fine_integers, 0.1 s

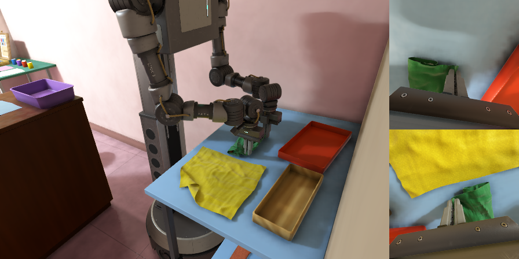R 374 -33 27, 0 0 -100, -100 9 0, 4. L 395 136 26, 0 0 -100, 100 -9 0, 3. Base. Camera 678 -843 623, -50 71 -49, 84 54 -7
37357,-3304,2692,-21152,23172,18,421,39480,13568,2634,23202,21115,31,281,0,0,0

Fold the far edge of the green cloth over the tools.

37330,-3392,2430,-21155,23172,10,1621,39492,13573,2419,23198,21097,14,1581,5,0,3
